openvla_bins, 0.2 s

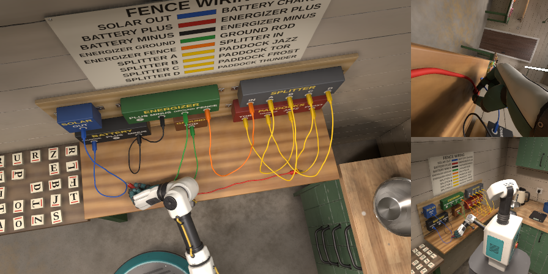R -245 176 1277, -63 -39 67, -63 76 -14, 1, tips 16 37 124, 15 61 126, 7 45 63, -10 43 56, -22 42 51. Base. Camera 1293, 0 -27 -96

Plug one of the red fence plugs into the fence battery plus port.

128 128 128 128 128 128 0 128 128 128 128 128 128 128 128 128 128 128 128 128 128 128 128 128 128
